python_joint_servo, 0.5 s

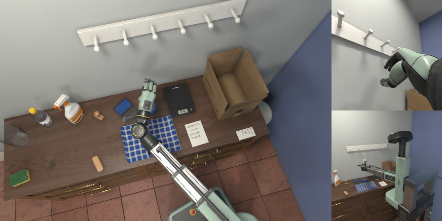R joints -15 90 122 122 -106 -56 123, 866 40 1210, 85 -39 -36, 12 -52 85, 34, tips 15 22 124, 21 71 125, 4 72 125, -13 72 122. Torso joints 676. Camera 339 214 2218, 33 -18 -93, -48 -88 0
arm.servo_j([-0.258, 1.567, 0.122, 0.122, -1.847, -0.973, 2.150])
arm.gripper.move(0.034)
arm.move_thumb(0.015, 0.022, 0.124)
arm.move_index(0.021, 0.071, 0.125)
arm.move_middle(0.004, 0.072, 0.125)
arm.move_ring(-0.013, 0.072, 0.122)
torso.move(0.676)

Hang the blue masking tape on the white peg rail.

arm.servo_j([-0.255, 1.517, 0.111, 0.111, -1.662, -0.773, 1.723])
arm.move_index(0.021, 0.072, 0.125)
arm.move_ring(-0.013, 0.073, 0.122)
